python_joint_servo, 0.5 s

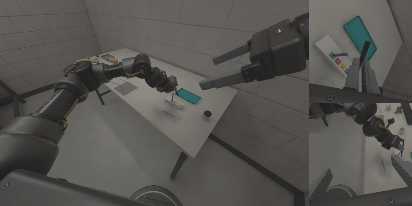R joints 130 44 -72 132 -58 19 -44, 389 -79 423, 35 69 -64, 92 -37 10, 110. L joints 90 20 -84 94 -53 -26 -14, 666 -2 160, 59 -47 -66, 0 -82 58, 7. Torso joints 661. Camera 131 16 541, 71 14 -70, 19 -98 0
right.servo_j([2.271, 0.763, -1.249, 2.312, -1.012, 0.336, -0.775])
right.gripper.move(0.110)
left.servo_j([1.574, 0.348, -1.475, 1.647, -0.921, -0.453, -0.244])
left.gripper.move(0.007)
torso.move(0.661)

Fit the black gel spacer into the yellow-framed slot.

left.servo_j([1.576, 0.310, -1.588, 1.708, -0.802, -0.613, -0.578])
left.gripper.move(0.000)
